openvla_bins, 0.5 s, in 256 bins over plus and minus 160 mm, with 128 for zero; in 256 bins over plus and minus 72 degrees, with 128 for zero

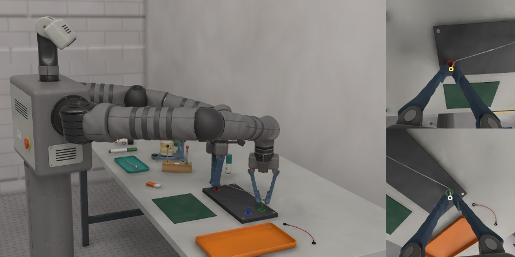R 240 243 1724, 2 96 28, 98 3 -18, 11. L 83 203 1900, -9 97 22, 21 23 -95, 11. Camera 1585, 3 -97 -26

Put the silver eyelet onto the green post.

128 128 128 128 128 128 0 128 130 129 128 128 128 0
